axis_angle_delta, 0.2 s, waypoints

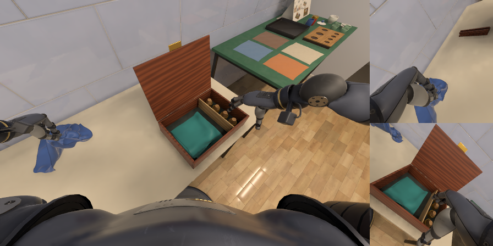R 402 -221 222, 0 1 -100, 71 71 1, 96, tips 15 -13 123, 21 106 124, 4 106 125, -13 106 122, -28 105 102. L 339 467 201, 0 0 -100, -98 -19 0, 0, tips 16 -36 126, 21 -49 125, 7 -48 126, -13 -47 121, -28 -49 109. Base. Head 0 57. Camera 119 -1 623, 54 0 -84, 0 -100 0

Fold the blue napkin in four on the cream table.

right position: 0.0 0.1 0.0; thumb: 0.0 0.0 0.0; index: 0.0 0.0 0.0; middle: 0.0 0.0 0.0; ring: 0.0 0.0 0.0; little: 0.0 0.0 0.0
left position: -0.1 0.0 0.1; rotation: -0.82 0.58 0.01 0.3; thumb: 0.3 -3.6 -1.7; index: -0.1 1.7 -0.8; middle: -0.2 1.0 -0.5; ring: 0.0 0.0 0.0; little: 0.0 0.0 0.0
base: 0.0 0.0 0.0
